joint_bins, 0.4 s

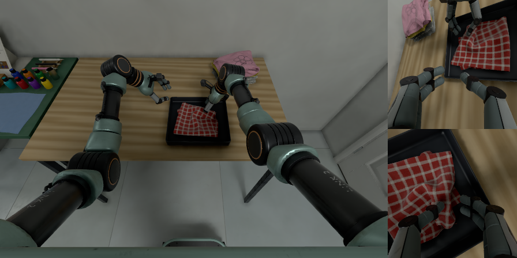R joints 54 -10 33 10 -72 30, 707 -63 847, 22 30 -93, 90 -43 7, 29, tips 0 -24 145, 12 22 146, -12 23 146. L joints 41 0 67 33 -84 -4, 700 116 939, 36 -53 -76, -91 -1 -42, 29, tips 0 24 145, 12 -23 147, -12 -23 147. Torso joints 726. Base. Head 0 54. Camera 128 0 1478, 58 0 -81, 0 -100 0

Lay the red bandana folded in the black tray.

125 128 124 129 139 125 60 128 128 128 128 128 128 128 128 128 128 128 128 128 128 128 61 128 128 128 128 128 128 128 128 128 128 128 128 128 128 128
